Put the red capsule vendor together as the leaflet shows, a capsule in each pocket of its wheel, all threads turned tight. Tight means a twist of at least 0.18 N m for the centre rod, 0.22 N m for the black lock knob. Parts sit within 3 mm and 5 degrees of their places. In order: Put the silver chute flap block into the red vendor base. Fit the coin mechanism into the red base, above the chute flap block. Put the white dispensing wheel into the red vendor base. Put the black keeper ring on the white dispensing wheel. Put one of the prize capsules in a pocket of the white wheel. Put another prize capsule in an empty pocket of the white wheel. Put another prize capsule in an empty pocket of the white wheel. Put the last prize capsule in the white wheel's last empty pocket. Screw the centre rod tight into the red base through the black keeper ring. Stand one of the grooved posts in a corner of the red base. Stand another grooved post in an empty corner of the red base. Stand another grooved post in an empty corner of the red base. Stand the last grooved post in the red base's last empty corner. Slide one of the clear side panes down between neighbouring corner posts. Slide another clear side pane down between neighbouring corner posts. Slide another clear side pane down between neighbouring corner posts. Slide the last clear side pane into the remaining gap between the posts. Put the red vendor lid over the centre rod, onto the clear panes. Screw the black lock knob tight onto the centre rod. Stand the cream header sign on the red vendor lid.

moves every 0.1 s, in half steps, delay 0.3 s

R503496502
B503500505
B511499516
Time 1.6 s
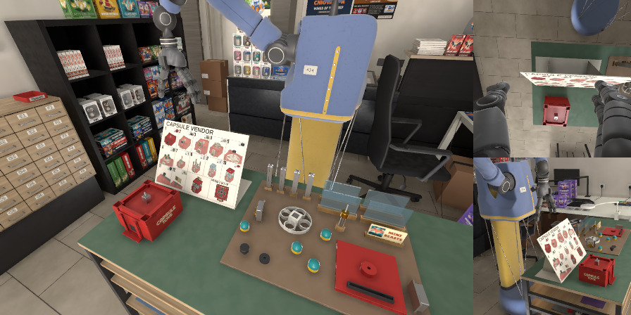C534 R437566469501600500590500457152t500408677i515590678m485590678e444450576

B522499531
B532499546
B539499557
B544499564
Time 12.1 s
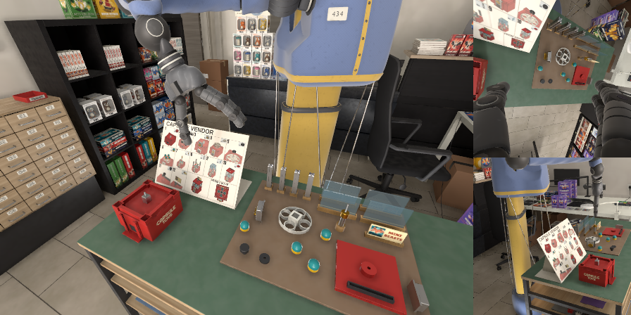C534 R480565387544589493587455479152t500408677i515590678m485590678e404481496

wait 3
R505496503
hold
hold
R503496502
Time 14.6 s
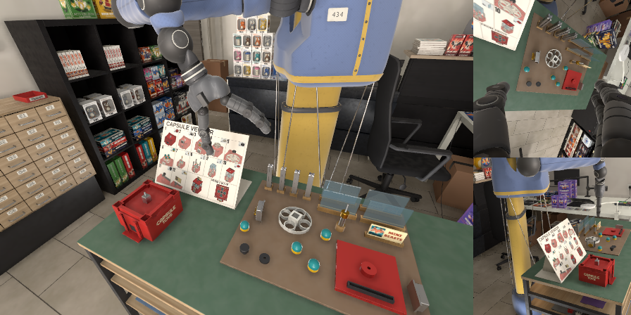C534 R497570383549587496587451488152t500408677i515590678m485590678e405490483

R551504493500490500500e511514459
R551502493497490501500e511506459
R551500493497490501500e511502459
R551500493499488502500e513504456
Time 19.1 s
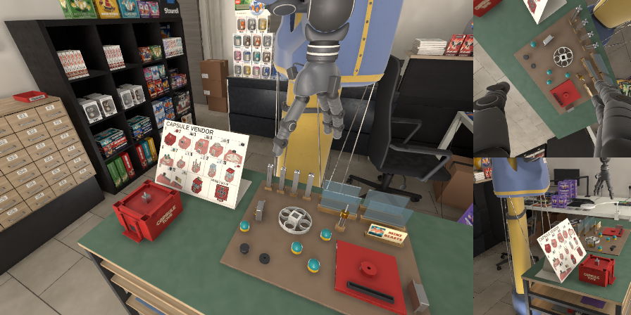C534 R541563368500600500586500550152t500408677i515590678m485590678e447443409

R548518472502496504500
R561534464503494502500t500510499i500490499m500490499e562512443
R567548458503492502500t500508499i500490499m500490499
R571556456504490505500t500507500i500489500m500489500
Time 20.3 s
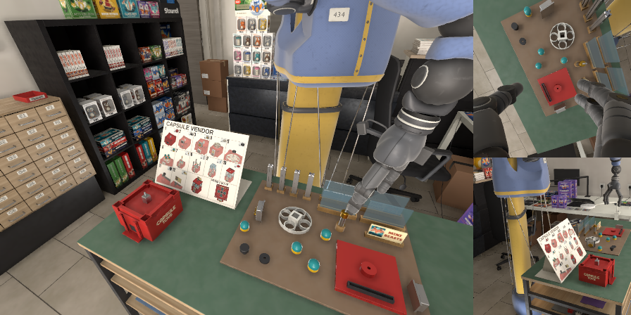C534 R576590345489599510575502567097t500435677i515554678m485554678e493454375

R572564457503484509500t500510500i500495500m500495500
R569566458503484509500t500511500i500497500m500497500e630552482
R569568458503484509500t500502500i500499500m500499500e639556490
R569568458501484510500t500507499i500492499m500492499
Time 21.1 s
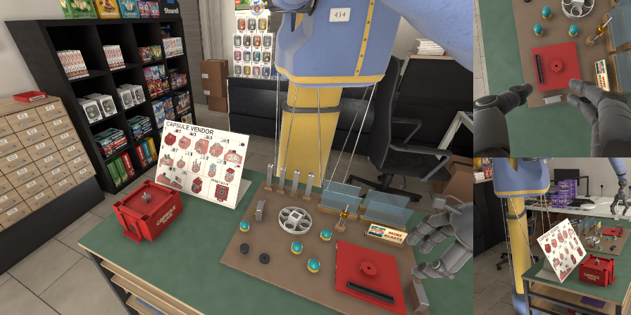C534 R606621325472595514556504582062t500454676i515538678m485538678e550477363

R528550483i500501500m500501500
R517536490
R508524496
R500514500497498501500
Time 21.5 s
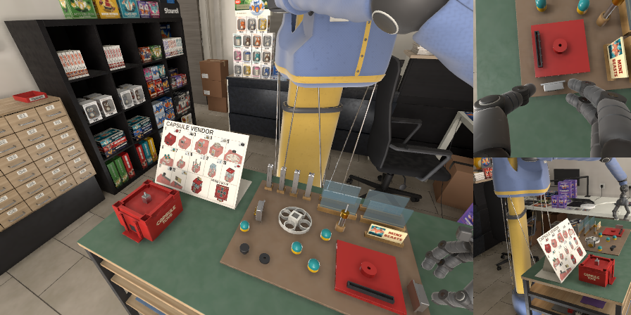C534 R616635318468594514552505585058t500458676i515539678m485539678e572492366

R499508502
R501504503
hold
hold
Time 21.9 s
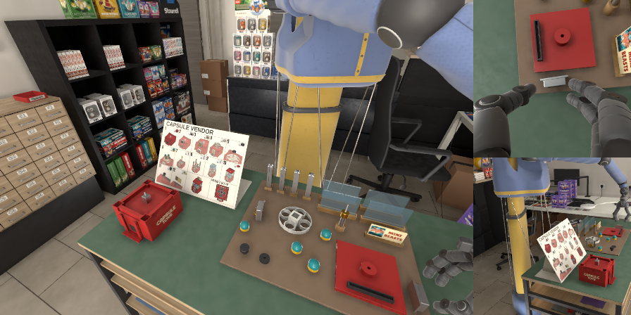C534 R618640317468594513551506586059t500459676i515540678m485540678e578499368

hold
hold
hold
R498498503
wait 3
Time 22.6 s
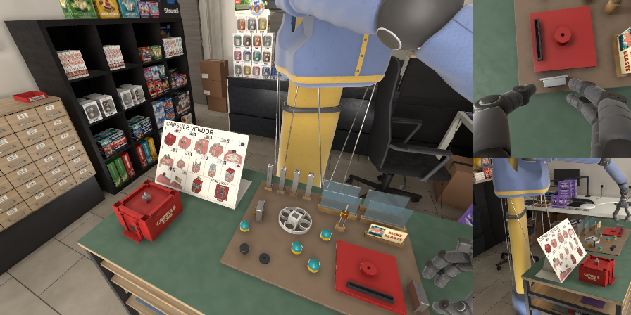C534 R618641317468594513551506586059t500459676i515540678m485540678e578499368

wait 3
R504512508
R508528510
R506536509498500499500
R502534504
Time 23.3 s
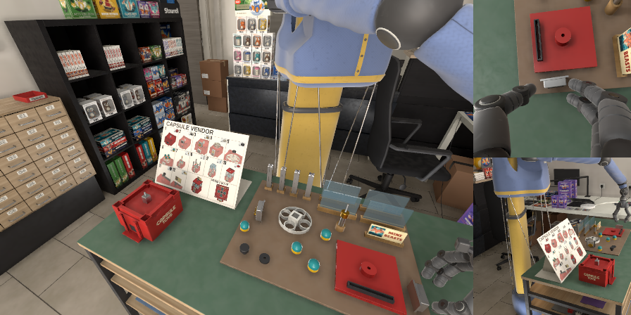C534 R618641317468594513551506586059t500459676i515540678m485540678e578499368

R501528503
R502520504
R501510503
R499506504t500504500i500496500m500496500
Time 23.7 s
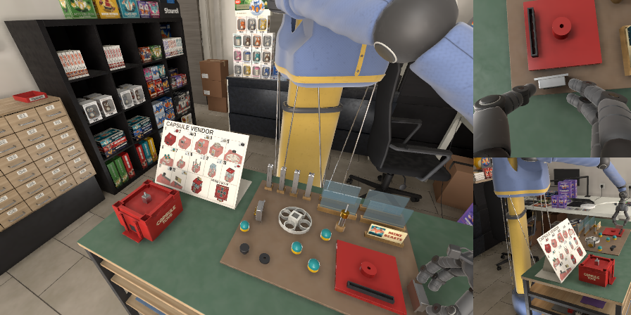C534 R618650318468594512551506586059t500459676i515540678m485540678e579505369

R499500502t500507500i500494500m500494500
Rt500508499i500494499m500494499
Rt500502500i500498500m500498500
Rt500499500m500496500
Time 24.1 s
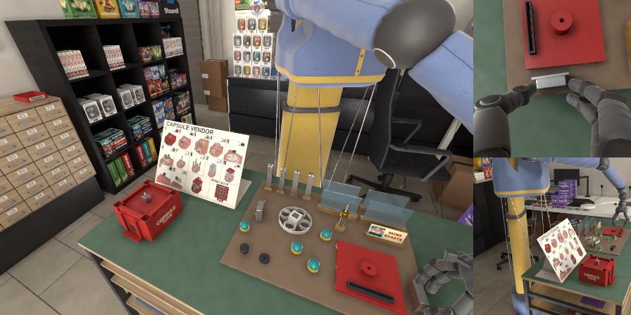C534 R619652318468594512551506586055t500461676i515538678m485538678e581508370

Ri500501501
Rm500496500
Rt500510498i500492499m500495499
Rt500522493i500482495m500486496
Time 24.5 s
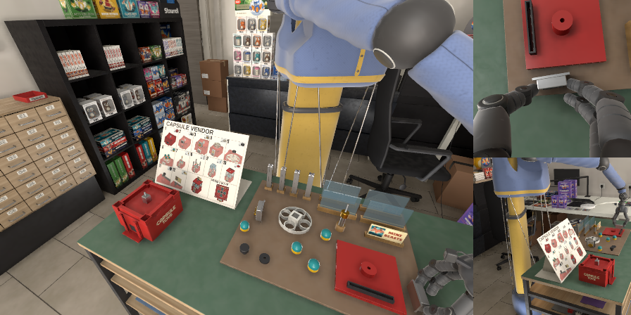C534 R618652318469594512551506586048t500464676i515536678m485533678e581508370

Rt500532488i500474492m500478493
R501494503t500527490i500475492m500484494
R495478504t500522493i500472493m500491498e499486497
R487462505500502500500t500515496i500475494m500501502e485470490
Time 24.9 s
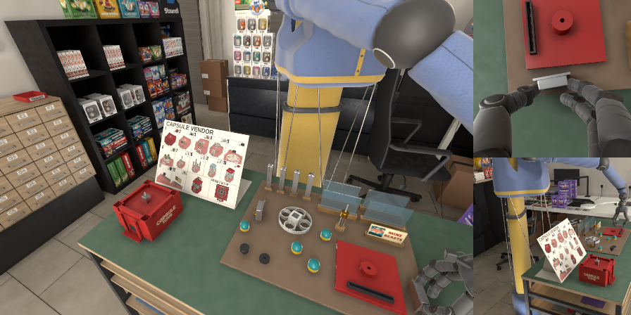C534 R618652318469594512551506586038t500469675i515536678m485523675e581508370

R470450509t500510498i500477495m500506503
R449446514500504500500t500507499i500480496m500508503
R424446519500508500500t500504499i500483496m500508502
R405452523503512499500t500503499i500486497m500508502
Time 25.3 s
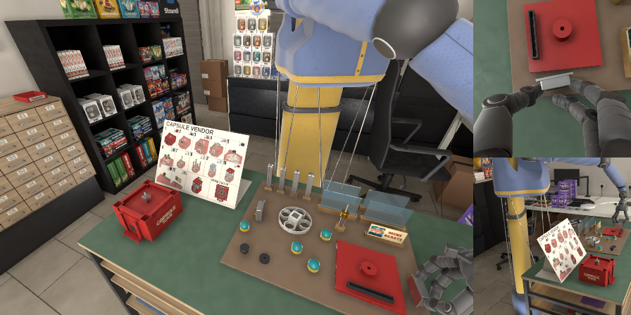C534 R616647318469594512552507585031t500473675i515540679m485512673e578503369

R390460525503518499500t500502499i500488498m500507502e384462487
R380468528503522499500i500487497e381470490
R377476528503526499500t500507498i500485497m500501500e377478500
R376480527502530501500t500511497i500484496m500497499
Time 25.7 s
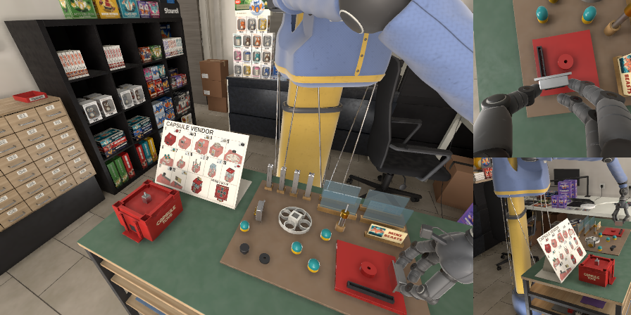C534 R599636323470594514558507581038t500469676i515537678m485522676e557491364

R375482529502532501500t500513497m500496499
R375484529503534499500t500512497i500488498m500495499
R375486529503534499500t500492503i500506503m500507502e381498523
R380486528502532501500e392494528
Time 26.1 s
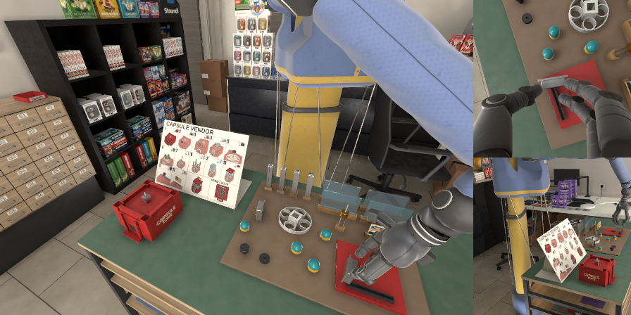C534 R571632329473594520573507568028t500474674i515527676m485523676e528484363

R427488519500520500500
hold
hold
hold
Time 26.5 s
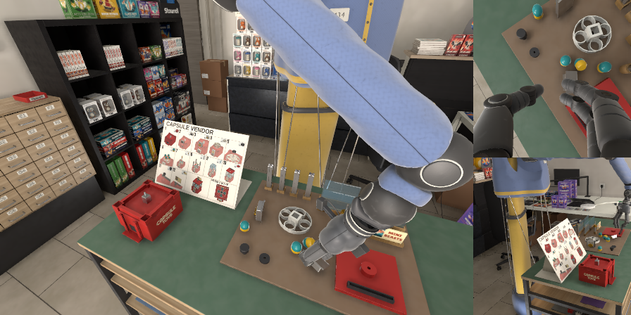C534 R545629335479594526587506549034t500471676i515528678m485527677e500482370

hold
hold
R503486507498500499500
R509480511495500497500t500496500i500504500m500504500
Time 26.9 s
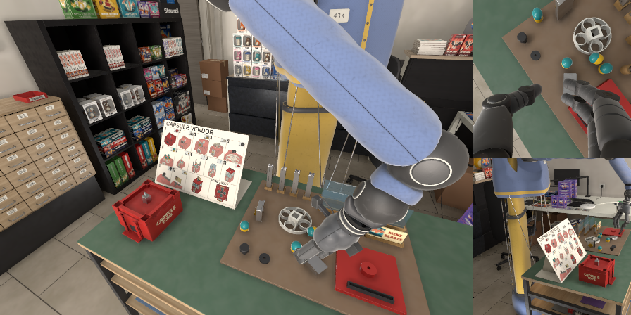C534 R545629335480594526588506548038t500469677i515529678m485529678e497482371

R517490518491498492500t500493500i500507500m500507500
R522510524486496488500i500506500
R528534531481496482500
R528550533477496480500
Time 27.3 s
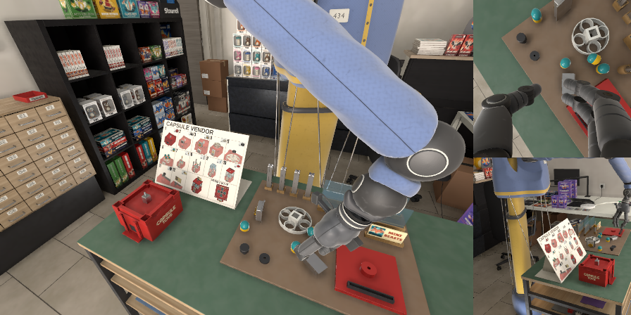C534 R546627336482595524588505548041t500467677i515531678m485531678e495480372

R523558530477496480500
R520558523481496482500e451546527
R513550516487498487500e468540519
R508536510493498493500e473544518
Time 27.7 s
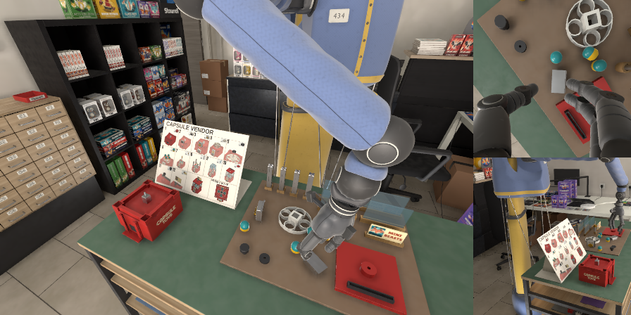C534 R552636342493599509586502551051t500462677i515536678m485536678e483484376

R506524506e476546518
R501512503e484536513
R501504503498500499500e490518508
Re495508504
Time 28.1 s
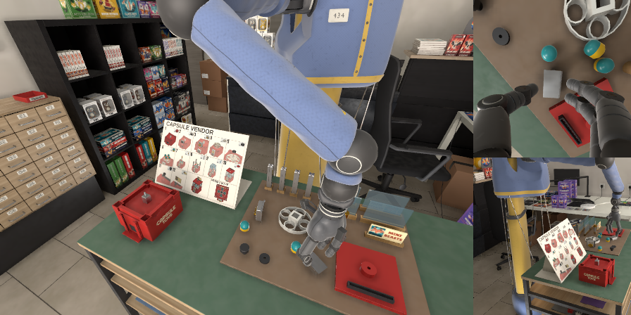C534 R554646344500600501585499552051t500462677i515536678m485536678e476493381

hold
R502498501
hold
hold
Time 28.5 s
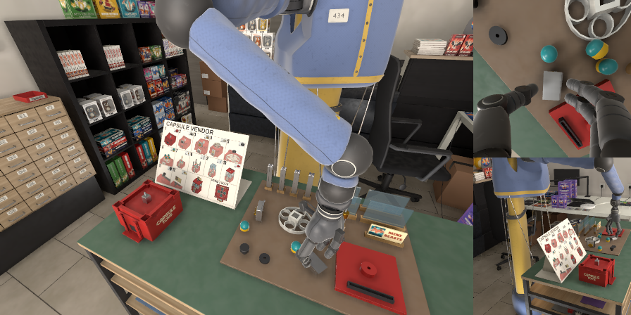C534 R554647345501600501585499552051t500462677i515536678m485536678e474497382

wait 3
R504514501500502500500
R504530501
R503532502500502500500
R502522501
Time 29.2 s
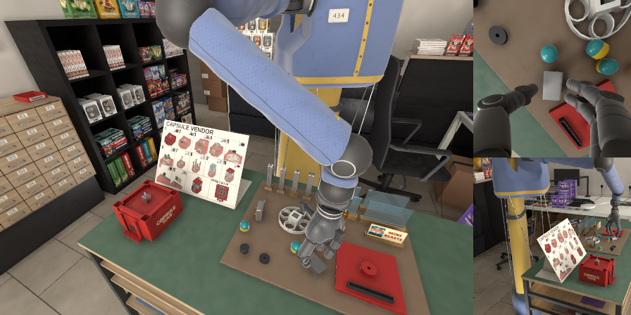C534 R554647344501600501585499552051t500462677i515536678m485536678e474497382

R501512503
R501504503
hold
R502498501
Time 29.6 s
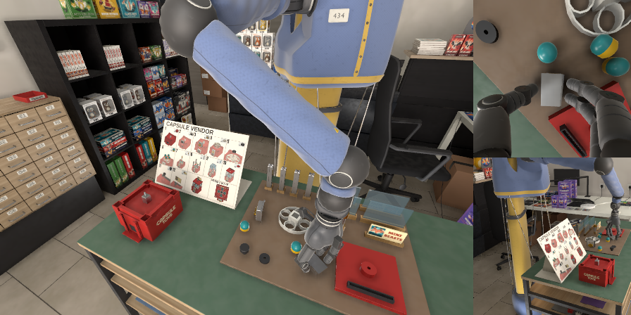C534 R554654344501600501586499551051t500462677i515536678m485536678e476502382

Rt500505500i500495500m500496500
Rt500512500i500488500m500489500
Rt500508500i500493500m500493501
Rt500508498i500493498m500494499
